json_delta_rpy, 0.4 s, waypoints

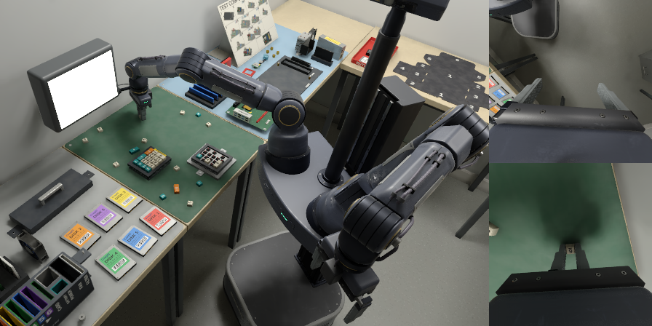R 453 -633 12, 0 0 -100, 16 -99 0, 17. L 327 411 358, 0 0 -100, 0 100 0, 110. Base. Camera 707 623 1054, -37 -60 -71, -90 42 11

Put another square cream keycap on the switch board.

{"right": {"position": {"x": -7.9, "y": 12.6, "z": 43.9}, "rotation": {"roll": 0.1, "pitch": 0.0, "yaw": 4.5}, "grip": 0.12}, "left": {"position": {"x": -0.1, "y": 0.0, "z": 0.0}}, "base": {"forward": 0.1, "left": 0.0, "turn_left": 0.0}}
